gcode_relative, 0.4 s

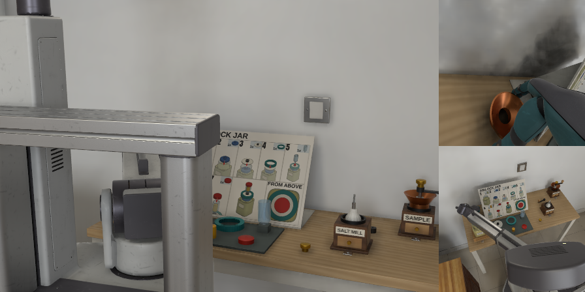R 774 246 43, 0 0 -100, 57 -82 0, 93, tips 15 -10 122, 24 103 119, 7 105 123, -8 32 78, -18 32 70. Base. Camera -942 -459 594, 94 28 -21, 29 -96 0

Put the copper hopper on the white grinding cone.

G91 G1 X0.3 Y-0.2 Z-0.5 A0.0 B0.0 C0.0 S86.2
M100 (thumb) 0.1 7.3 -0.4
M100 (index) 0.0 -3.9 1.8
M100 (middle) 0.0 -6.7 -0.5
